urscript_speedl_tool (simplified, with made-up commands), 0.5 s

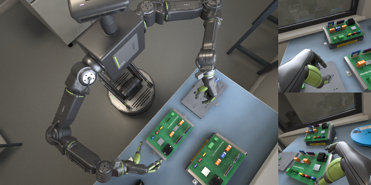R 10 738 -85, 55 52 65, 76 -1 -65, 96, tips 15 -12 123, 21 106 124, 4 106 125, -13 107 122, -28 104 102. L 274 738 171, -29 89 -35, -76 0 65, 13, tips 15 -27 124, 15 -67 126, 7 -44 75, -10 -40 66, -21 -39 60. Base. Camera 842, -6 96 28, 100 6 0

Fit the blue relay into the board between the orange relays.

right: speedl(in_tool([0.001, -0.001, 0.000, 0.00, 0.00, 0.00]), a=5)
right: rq_move(0)
right: set_thumb([0.000, 0.000, 0.000])
right: set_index([0.000, 0.000, 0.000])
right: set_middle([0.000, 0.000, 0.000])
right: set_ring([0.000, 0.000, 0.000])
right: set_little([0.000, 0.000, 0.000])
left: speedl(in_tool([-0.220, -0.023, -0.072, 0.03, -0.03, -0.03]), a=5)
left: rq_move(220)
left: set_thumb([0.000, 0.000, 0.000])
left: set_index([0.000, 0.000, 0.000])
left: set_middle([0.000, 0.000, 0.000])
left: set_ring([0.000, 0.000, 0.000])
left: set_little([0.000, 0.000, 0.000])
set_base([0.000, 0.000, 0.000])
